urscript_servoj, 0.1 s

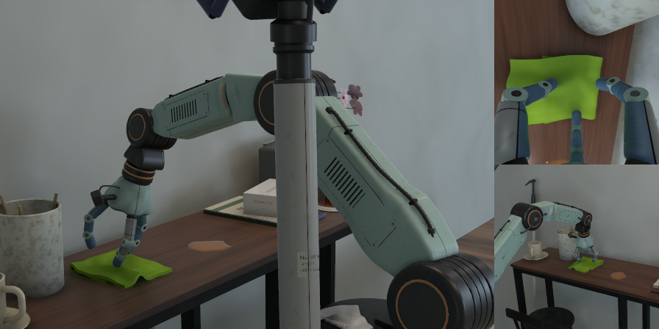R joints -39 37 66 8 54 18, 489 464 1042, 9 33 -94, 95 25 18, 67, tips 0 -41 147, 36 21 147, -36 21 147. Torso joints 269. Camera -1041 400 1539, 97 -12 -22, -13 -99 -1
servoj([-0.6856, 0.6472, 1.1543, 0.1435, 0.9498, 0.3153])
rq_move(135)
set_thumb([0.000, -0.041, 0.147])
set_index([0.036, 0.021, 0.147])
set_middle([-0.036, 0.021, 0.147])
set_torso([0.269])

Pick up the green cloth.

servoj([-0.6827, 0.6549, 1.1665, 0.1471, 0.9300, 0.3083])
